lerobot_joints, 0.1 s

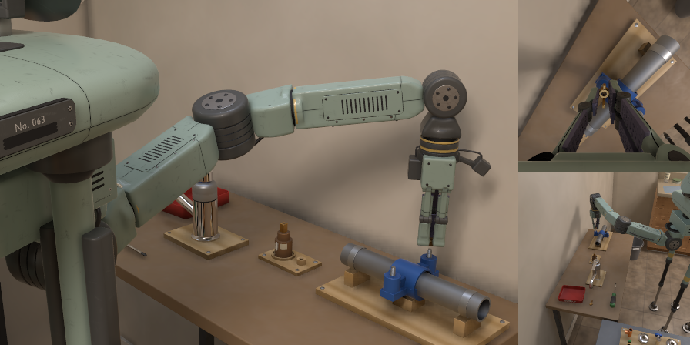R joints 5 107 89 66 75 98 2, 710 -390 911, 0 0 -100, -96 -28 0, 15. Torso joints 576. Base. Camera -465 -631 1413, 85 42 -32, 44 -90 0
{"j1.pos": 4.7, "j2.pos": 106.8, "j3.pos": 88.9, "j4.pos": 65.9, "j5.pos": 75.1, "j6.pos": 97.7, "j7.pos": 1.7, "grip.pos": 13, "t1.pos": 576.3, "forward.pos": 0.0, "left.pos": 0.0, "turn_left.pos": 0.0}

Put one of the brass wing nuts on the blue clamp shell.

{"j1.pos": 4.6, "j2.pos": 106.6, "j3.pos": 89.0, "j4.pos": 66.1, "j5.pos": 75.2, "j6.pos": 97.6, "j7.pos": 1.6, "grip.pos": 6, "t1.pos": 576.3, "forward.pos": 0.0, "left.pos": 0.0, "turn_left.pos": 0.0}
